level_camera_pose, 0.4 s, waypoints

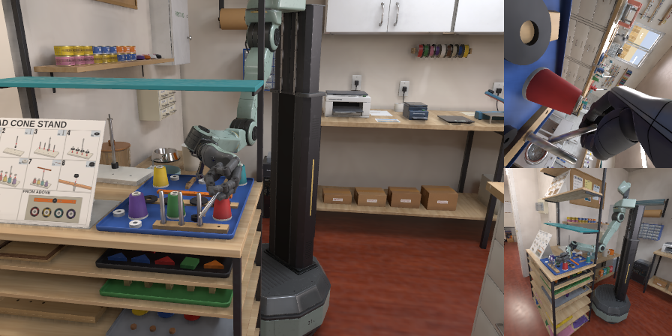R -92 355 910, -21 26 -94, 98 0 -22, 0, tips 19 51 146, 31 69 149, 7 63 147, -13 50 69. Base. Camera 1327, 0 31 95, 100 0 0
R477589478479526406598500478000t500500500i500500500m500500500r500500500 B500500500

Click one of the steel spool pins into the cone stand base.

R464585494459525412591499458000t501494502i500500501m501503502r500498511
